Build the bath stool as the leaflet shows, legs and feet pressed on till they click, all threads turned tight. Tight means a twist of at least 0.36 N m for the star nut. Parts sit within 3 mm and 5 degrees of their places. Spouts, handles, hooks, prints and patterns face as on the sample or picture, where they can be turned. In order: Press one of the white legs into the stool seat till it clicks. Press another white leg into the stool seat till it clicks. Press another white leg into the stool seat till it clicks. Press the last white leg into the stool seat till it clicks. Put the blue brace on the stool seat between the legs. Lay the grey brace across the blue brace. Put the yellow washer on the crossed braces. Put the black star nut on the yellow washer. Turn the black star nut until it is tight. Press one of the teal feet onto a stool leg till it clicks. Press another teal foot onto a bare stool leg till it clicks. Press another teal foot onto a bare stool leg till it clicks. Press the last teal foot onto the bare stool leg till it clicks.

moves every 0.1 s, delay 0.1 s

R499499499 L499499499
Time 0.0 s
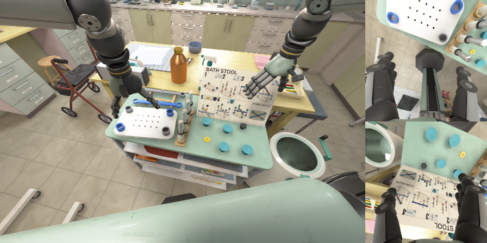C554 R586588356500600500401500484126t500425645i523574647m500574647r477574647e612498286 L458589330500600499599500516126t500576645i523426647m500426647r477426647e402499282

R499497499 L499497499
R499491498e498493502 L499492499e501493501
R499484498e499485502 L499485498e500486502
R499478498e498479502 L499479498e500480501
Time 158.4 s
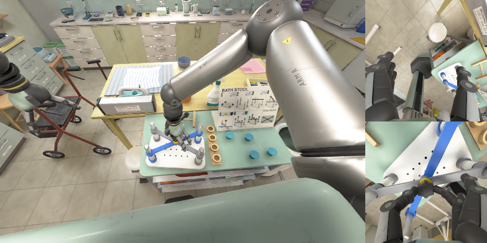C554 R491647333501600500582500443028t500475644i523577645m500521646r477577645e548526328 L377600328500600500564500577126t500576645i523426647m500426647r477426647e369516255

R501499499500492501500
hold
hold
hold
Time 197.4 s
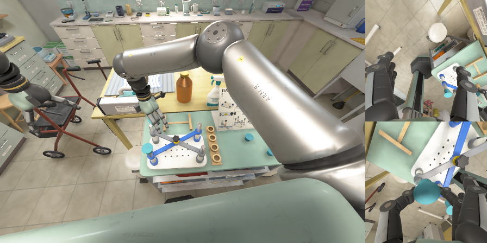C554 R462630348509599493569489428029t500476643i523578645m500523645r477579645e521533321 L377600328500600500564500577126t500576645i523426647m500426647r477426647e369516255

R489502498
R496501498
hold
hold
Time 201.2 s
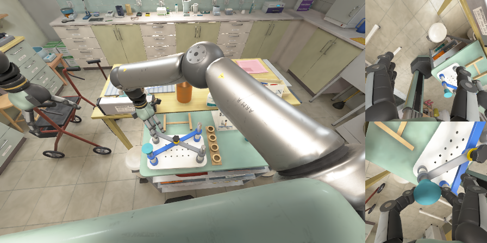C554 R457640348509599494568489428028t500477643i523578645m500523646r477579645e513541318 L377600328500600500564500577126t500576645i523426647m500426647r477426647e369516255

Rt500514496m500476491
R502499498t500499500m500499500
Rm500501500
hold
Rt500500499
Rt500499500m500500499
Rt500496500i500502499m500504499r500502499
Rt500489502i500513493m500511500r500512493
Rt500483502i500514492m500514501r500517490
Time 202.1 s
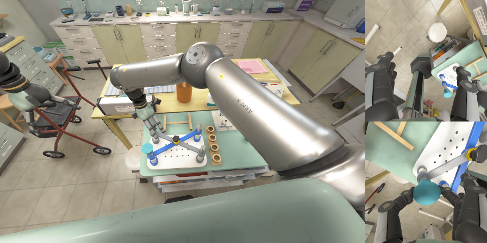C554 R457640348509599494568489428040t500471643i523581644m500529646r477582643e513541318 L377600328500600500564500577126t500576645i523426647m500426647r477426647e369516255

Ri500514492m500512501r500517489
R501494499t500492501i500513491r500511492
R501485499i500511492m500503500r500506495
R502477499i500508494r500504496
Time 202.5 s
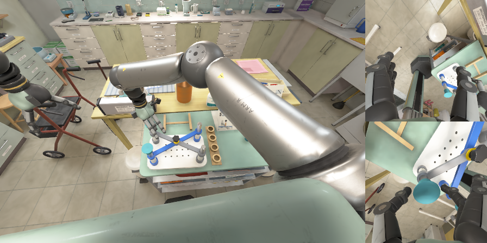C554 R457638348509599494569489428063t500459645i523596635m500540647r477598633e513541318 L377600328500600500564500577126t500576645i523426647m500426647r477426647e369516255

R503476498r500504497
R505478499500501500500
R510481499500502500500
R519485499500504500500i500501499
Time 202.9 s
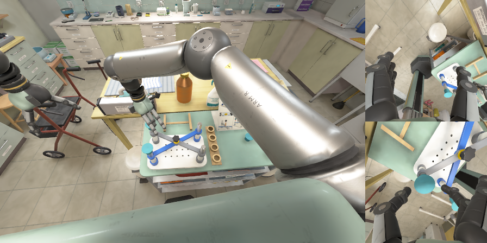C554 R459628348509599494568489427064t500458645i523602630m500540647r477602630e516533319 L377600328500600500564500577126t500576645i523426647m500426647r477426647e369516255

R530489500501506500500e528484510
R540492501501508500500e537481511
R548494501500510500500
R551496500500511500500
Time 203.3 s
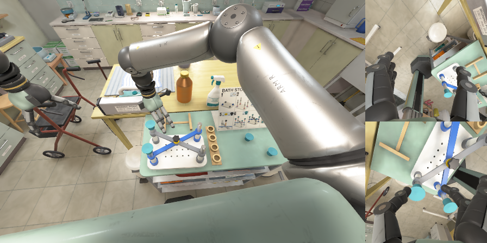C554 R475624348508599494558490419064t500458645i523602629m500540647r477602629e533526324 L377600328500600500564500577126t500576645i523426647m500426647r477426647e369516255

R551499500501511500500
R550501501501511500500
R550501501501511500500
R552502501501511499500
